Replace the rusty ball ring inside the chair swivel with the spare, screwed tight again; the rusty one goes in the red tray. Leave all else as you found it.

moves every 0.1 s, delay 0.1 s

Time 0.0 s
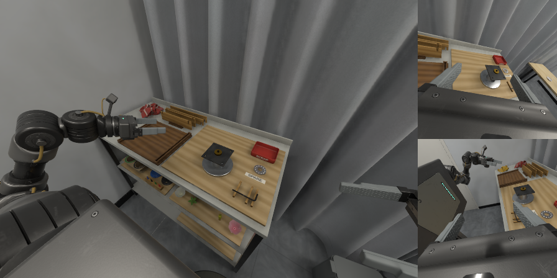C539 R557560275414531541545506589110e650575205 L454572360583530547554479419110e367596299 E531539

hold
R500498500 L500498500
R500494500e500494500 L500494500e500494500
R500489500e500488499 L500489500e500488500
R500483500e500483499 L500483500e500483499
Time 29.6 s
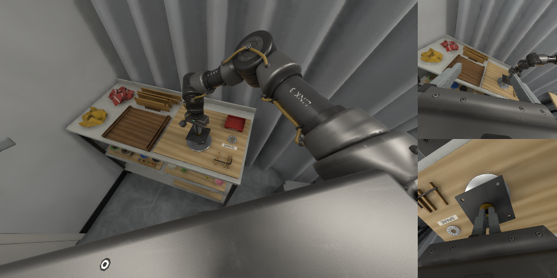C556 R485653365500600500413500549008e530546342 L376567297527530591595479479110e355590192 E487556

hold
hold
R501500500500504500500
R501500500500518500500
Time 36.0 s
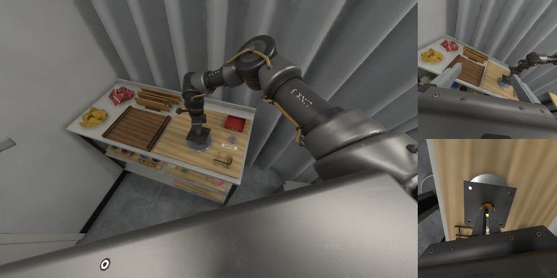C556 R485652365500600500476500597008e532549343 L376567297527530591595479479110e355590192 E487556

R499500500500443500500e499499500
R499500500500448500500
R499500500500456500500
R499500500500473500500
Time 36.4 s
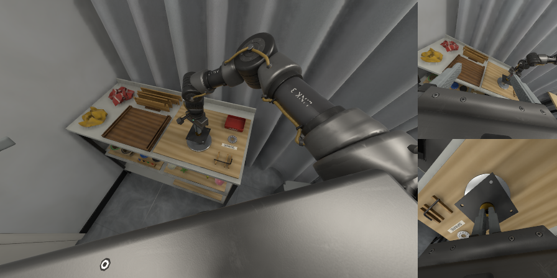C556 R485652365500600500418500557008e531547342 L376567297527530591595479479110e355590192 E487556

hold
hold
hold
R499500500500500500510
R499500500500500500508
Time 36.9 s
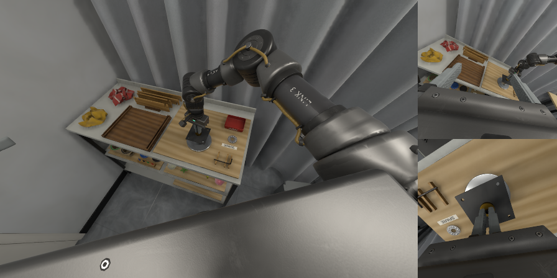C556 R485652365500600500412500548008e530546342 L376567297527530591595479479110e355590192 E487556

hold
hold
hold
hold
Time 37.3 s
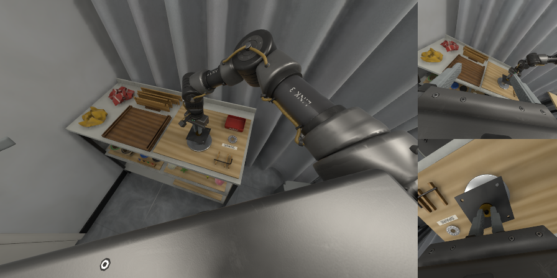C556 R485652365500600500412500548016e531546342 L376567297527530591595479479110e356590192 E487556

R501500500500510500500
R501500500500526500500
R500500500500541501500
R500500500500551501500
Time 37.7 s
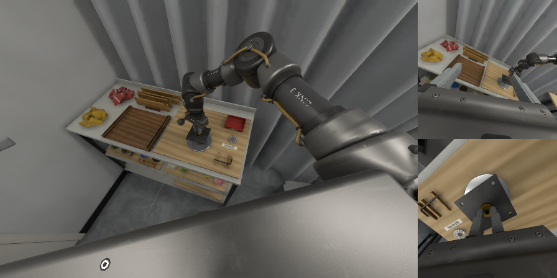C556 R485652365500600500432500574016e532548343 L376567297527530591595479479110e356590192 E487556

R501500500500556500500
R501500500500557500500
R500500500500557500500
R500500499500557500500
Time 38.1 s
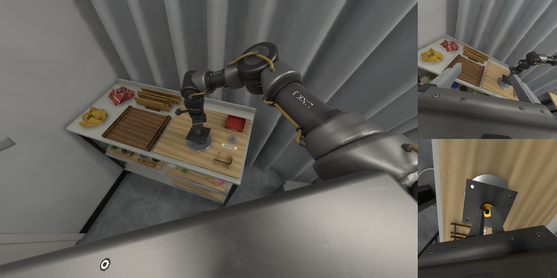C556 R485652365500600500506500600016e535554344 L376567297527530591595479479110e355590192 E487556

R500500500500557500500
R501500500500558500500
R500500500500558500500e503507499
R500500500500557500500e499500500
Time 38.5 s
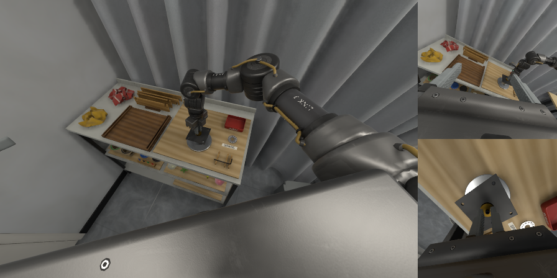C556 R485652365500600500577500564016e537559344 L376567297527530591595479479110e355590192 E487556

R500500500500556500500e499499500
R500500500500557500500e500501500
R500500500500558500500e500500500
R500500500500558500500e499499500
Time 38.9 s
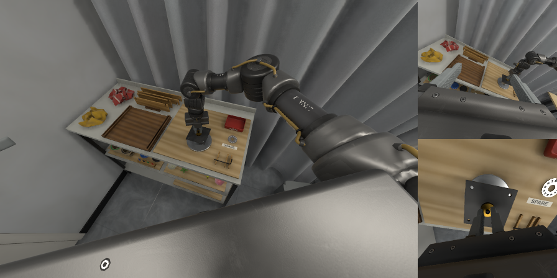C556 R485652365500600500599500488016e537559344 L376567297527530591595479479110e356590192 E487556

R500499500500557500500e500500500
R500499500500557500500e500500500
R500500500500558500500e499499500 L502502501500500499460
R500500499500558500500e500500500 L507506504499500496460
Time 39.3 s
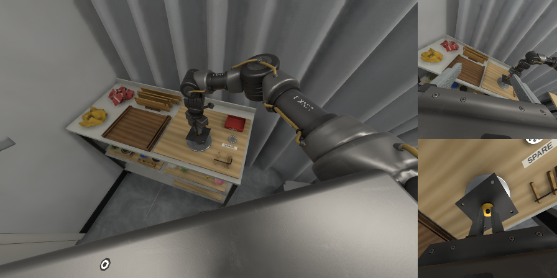C556 R485652365500600500560500420016e537559344 L377567297528530591595478479109e356590192 E487556

R500500500500558500500e500501500 L514512508498499491460
R501500500500557500500e501500500 L523520513497498486460
R501500500500557500500e501501500 L530526518496498482460
R500500500500558500500e499499500 L534529520495498479460e506514508
